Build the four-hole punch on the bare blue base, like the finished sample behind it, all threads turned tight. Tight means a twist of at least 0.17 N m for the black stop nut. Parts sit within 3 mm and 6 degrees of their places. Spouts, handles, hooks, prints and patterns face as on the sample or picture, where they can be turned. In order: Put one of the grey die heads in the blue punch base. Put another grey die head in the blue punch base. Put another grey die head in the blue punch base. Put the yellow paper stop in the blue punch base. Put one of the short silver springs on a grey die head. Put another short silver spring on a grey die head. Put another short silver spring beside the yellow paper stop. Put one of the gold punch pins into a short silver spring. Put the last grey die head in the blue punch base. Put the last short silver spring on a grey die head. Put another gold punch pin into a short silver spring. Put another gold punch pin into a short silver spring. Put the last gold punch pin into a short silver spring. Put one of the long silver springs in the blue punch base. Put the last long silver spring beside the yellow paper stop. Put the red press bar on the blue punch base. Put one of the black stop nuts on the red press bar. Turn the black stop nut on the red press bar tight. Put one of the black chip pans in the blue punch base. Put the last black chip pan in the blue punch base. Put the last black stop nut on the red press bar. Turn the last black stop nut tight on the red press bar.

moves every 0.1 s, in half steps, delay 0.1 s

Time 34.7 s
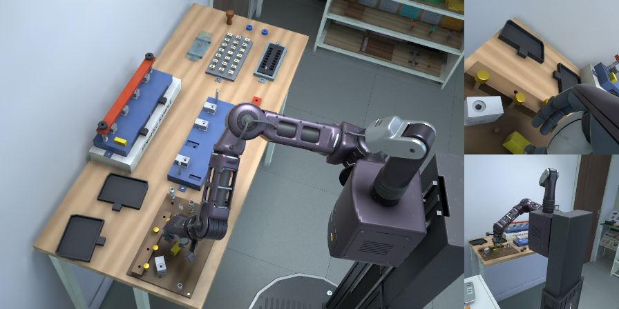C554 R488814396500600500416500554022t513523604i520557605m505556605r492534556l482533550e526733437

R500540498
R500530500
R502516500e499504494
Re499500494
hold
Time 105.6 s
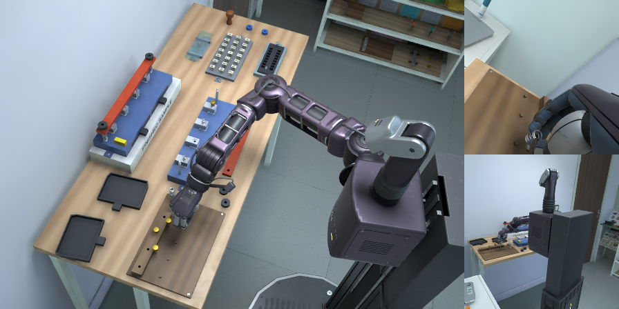C554 R493805413491599487443485419004t513531604i521548605m506547605r492534548l482535544e552754487

R505486611493502507500
R504486613491502506500
R505486611491500506500
R506486613491500506500r499501499
R507490611493500507500e555504524
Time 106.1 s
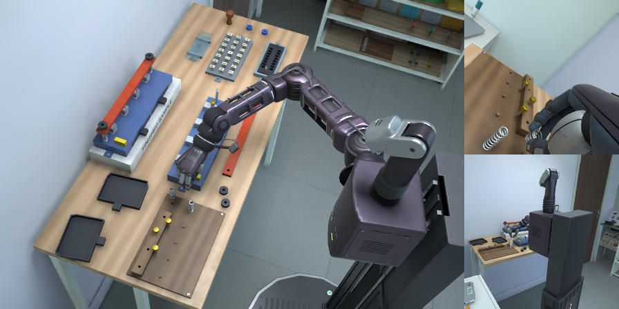C554 R494802442485597479443475422005t513531604i520549605m506547605r492535547l482535543e571756499

R504496613493502507500e549502519
R504504613491502506500e538508513
R505514611491500506500e527514507
R505520607493500507500e514514502
R504522600493502507500
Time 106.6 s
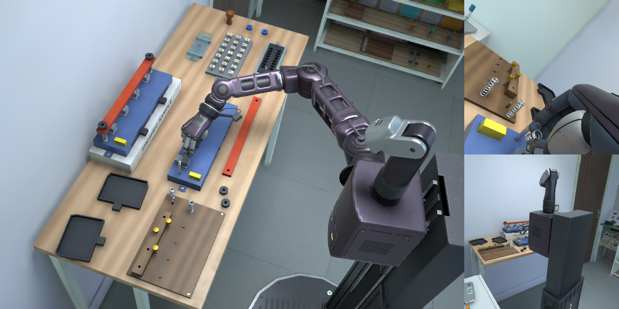C554 R495803471480594472444465425005t513531604i520549605m506547605r491536547l482535543e579758502

R503518584495502507500
R504514558497500506500
R502508533
R502504513500500500500
hold
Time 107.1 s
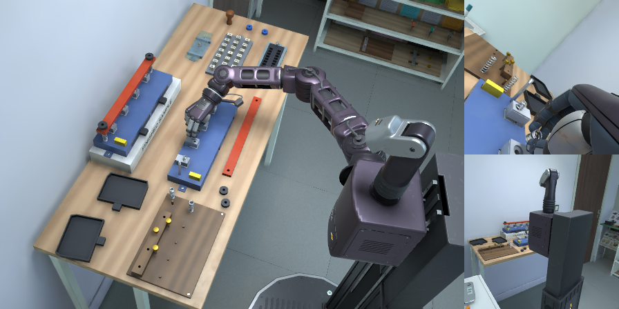C554 R495807486476592468445460427005t513531604i520549605m506547605r491536547l482535543e578761501

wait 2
R500498498
R502504498
R508514501502500500500
R510518502
R506512501
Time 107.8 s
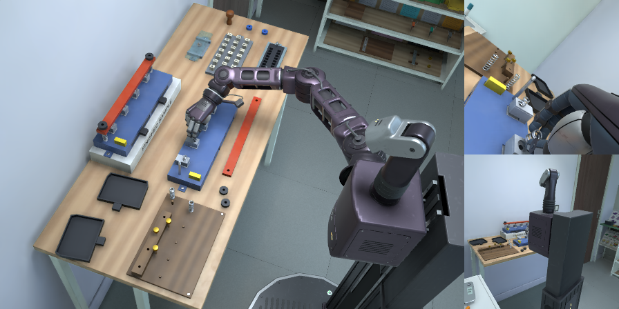C554 R496809486476592469445461426005t513531604i520549605m506547605r491536547l482535543e579762501

R504506501
R504502501
R504500501505502497500
R502498498512502490500
R499498496521500483500
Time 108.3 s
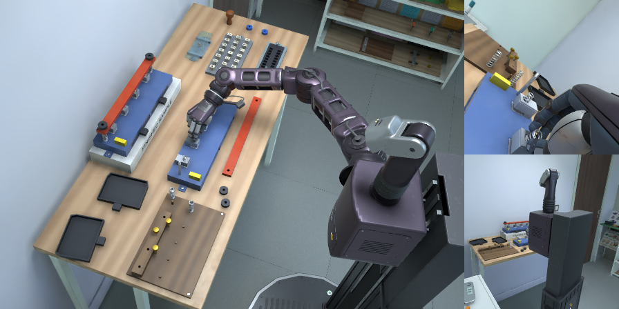C554 R497810487478594473443465426005t513531604i520549605m506547605r491536547l482535543e579761501

R496500491526500480500
R494500489528500479500
R494500489528500479500
R494500491523500484500
R497500493512500492500
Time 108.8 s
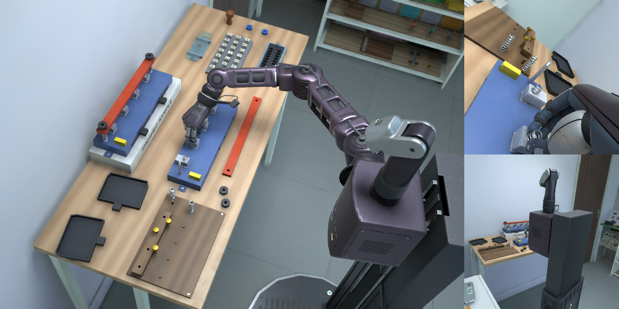C554 R496811485495600495439493421005t513531604i520549605m506547605r491536547l482535543e574757500

hold
R502498498
hold
Rt501508497i499494498m499496498
Rt500503499i500498499m500499499
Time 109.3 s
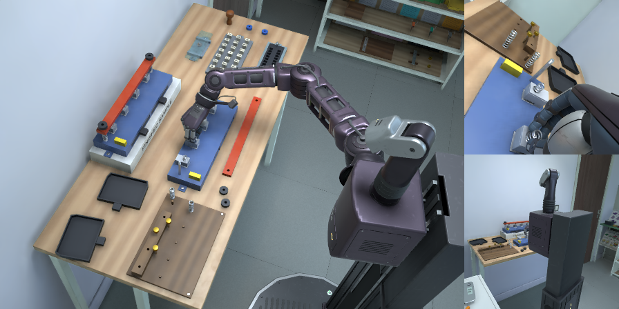C554 R496811485496600496439495421005t513531604i520549605m506547605r491536547l482535543e574757500

Rt500499500i500501500m500501500
Rt500497500i500504500m501503500
Rt500495500i500505500m500505500
Rt500491500i500509500m500511500r500499503l500498502
Rt500493500i500506500m500509500l500499502
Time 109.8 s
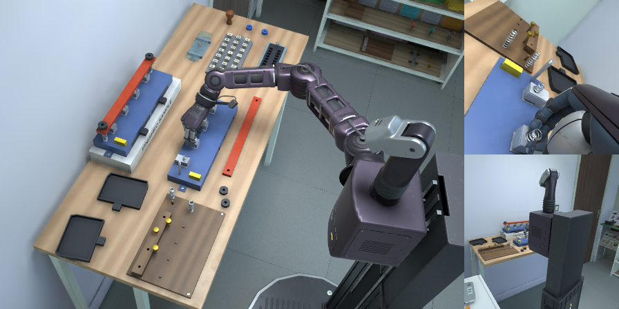C554 R496811485496600496439495421017t513525604i520555605m506554605r491536547l482535543e574757500

Rm500505500r500498506l500499504
hold
Rr500500503l501498503
R500496498r500500502l501499502
R500482498l501499502
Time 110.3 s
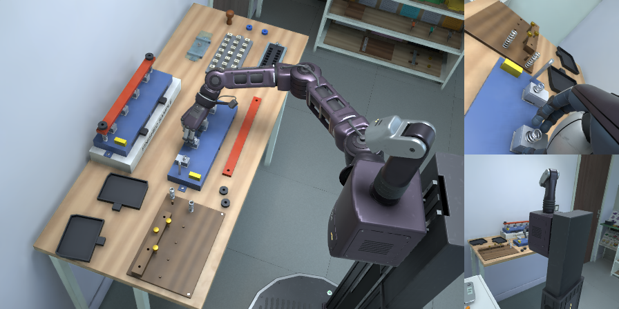C554 R496811485496600496439495421025t513521604i520558605m506559605r491534553l482533548e574756500

R501464492r500500502
R495456469500508500500m499499500l500500501e507478505
R490458441502516498500l500500501e501474504
R484462418502522498500
R481468403500526498500
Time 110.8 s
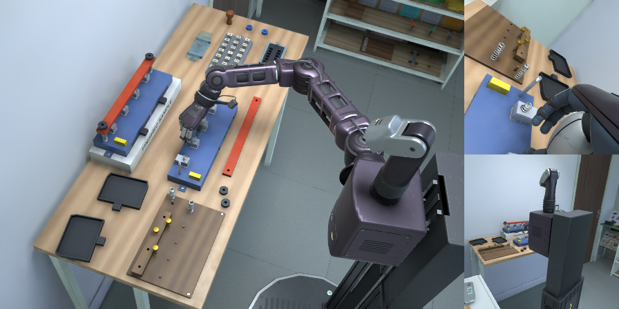C554 R494801475497600498432496427025t513521604i520558605m505558605r491534555l482532550e575751501

R480476399500528498500
R480484399500528498500
R480496399500526498500
R480506399500526500500
R480516399500528498500e446500470
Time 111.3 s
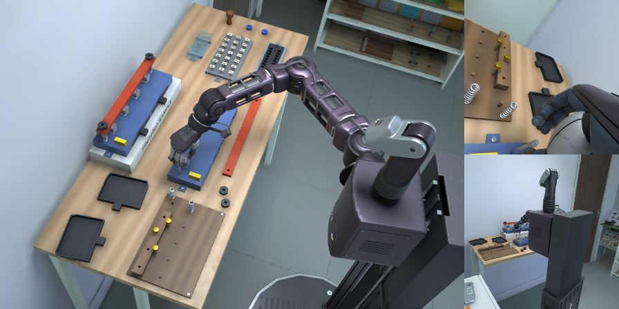C554 R488799450498600500417498445025t513521604i520558605m505558605r491534555l482532550e565750497

R480518399500528498500e438504460
R480520397500530498500e435510454
R480520399500528500500e436516448
R480518405500526500500e437516442
R483516414500524500500e444516441
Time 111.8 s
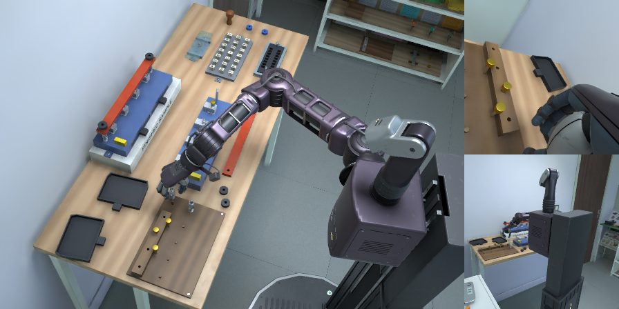C554 R483804424499600500406499467025t513521604i520558605m505558605r491534555l482532550e548752483

R489514435500520498500
R494508456500512500500
R496502477500506500500
hold
hold
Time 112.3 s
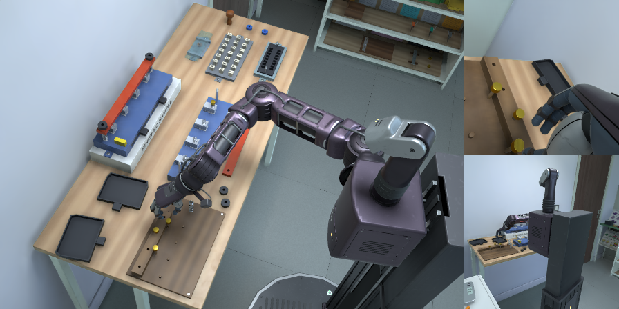C554 R481806414500600500403500476025t513521604i520558605m505558605r491534555l482532550e541755475

hold
R502512498
R504524499
R504536499
R502540498
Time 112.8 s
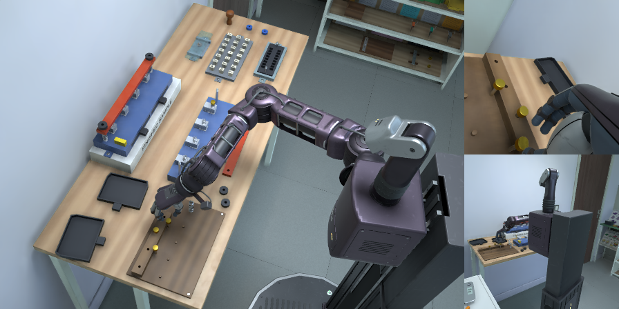C554 R481810414500600500403501476025t513521604i520558605m505558605r491534555l482532550e542757475

R500534498
R502522498
R502510498500500502500
hold
hold
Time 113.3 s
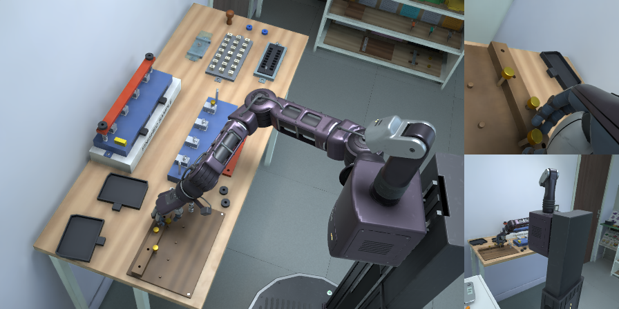C554 R481816414500600500403500476025t513521604i520558605m505558605r491534555l482532550e542761475

hold
Rt500504500i500495500m500495500
hold
Ri499495500m500495500
Rt500503500i499495500m500495500
Rt500503500i500495500m500495500
Ri500495500m500495500
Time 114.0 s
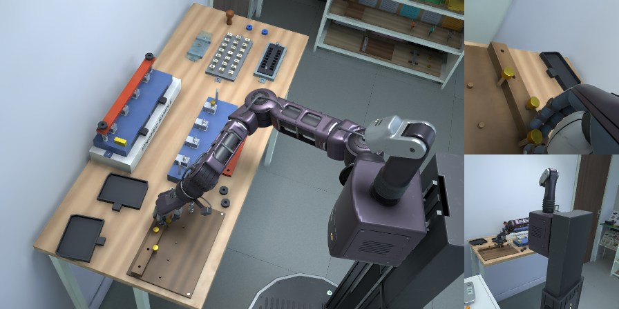C554 R481816414500600500403500476013t513525604i520552605m505551605r491534555l482532550e542760475

Ri500496500m500495500
Rt500499500i500500499m500495500
Rt500504499i499497499m500499499
Rt501511497i499495498m500498497r500500498l500501498
Rt501513497m500498498l501500498
